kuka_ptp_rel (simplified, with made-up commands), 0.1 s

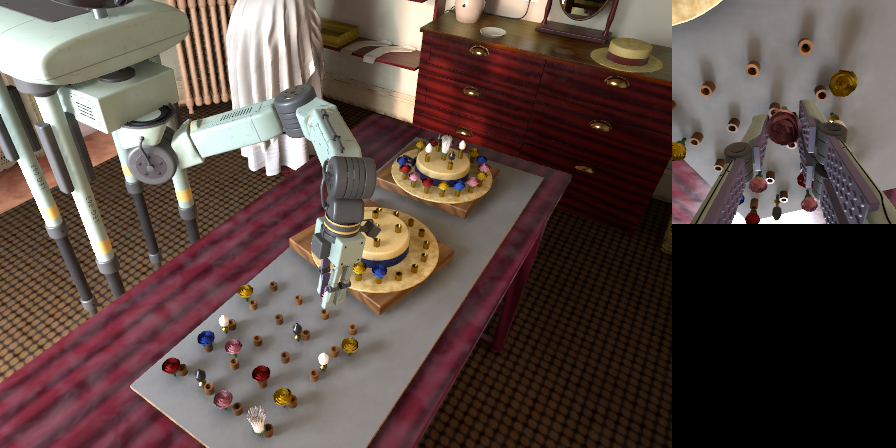R joints -40 108 85 83 -116 -93 68, 772 -67 943, -7 -16 -99, 92 -39 0, 24. Torso joints 601. Base. Camera 1152 -604 1639, -44 64 -63, 82 57 1

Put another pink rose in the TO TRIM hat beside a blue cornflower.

PTP_REL {A1 -1.20, A2 -0.04, A3 0.11, A4 -1.92, A5 0.14, A6 -0.92, A7 2.97}
GRIP(20.8)
SET_torso({t1 1.1})
